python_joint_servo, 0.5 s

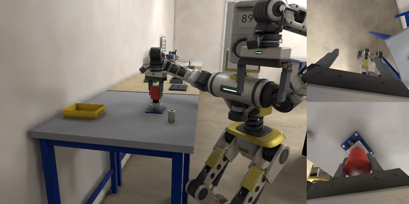R joints 133 74 -104 121 -66 107 -149, 319 -308 91, 0 0 -100, 31 -95 0, 55. L joints -19 138 38 82 134 -104 22, 401 323 229, 0 0 -100, 0 -100 0, 110. Torso joints 230. Base. Camera 970 675 365, -52 -81 -26, -84 54 0
right.servo_j([2.316, 1.296, -1.819, 2.113, -1.146, 1.864, -2.599])
right.gripper.move(0.055)
left.servo_j([-0.327, 2.410, 0.663, 1.429, 2.344, -1.808, 0.379])
left.gripper.move(0.110)
torso.move(0.230)
base.move(0.000, 0.000, 0.000)

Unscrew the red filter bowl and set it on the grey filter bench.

right.servo_j([2.403, 1.238, -1.813, 1.863, -1.133, 2.005, -2.609])
right.gripper.move(0.043)
left.servo_j([-0.327, 2.412, 0.664, 1.427, 2.345, -1.808, 0.379])
